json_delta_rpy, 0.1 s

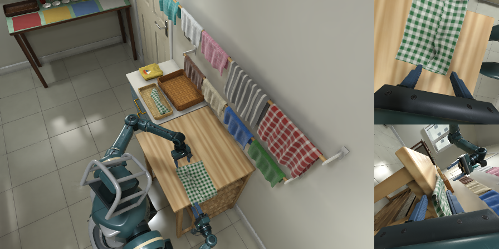R 397 -80 2, 7 100 0, 29 -2 96, 46. L 446 166 90, 1 -26 -97, -100 1 -1, 69. Base. Camera 76 -468 1510, 30 50 -81, 88 -48 3

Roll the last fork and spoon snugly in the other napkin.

{"right": {"position": {"x": 0.1, "y": 1.6, "z": -0.2}}}
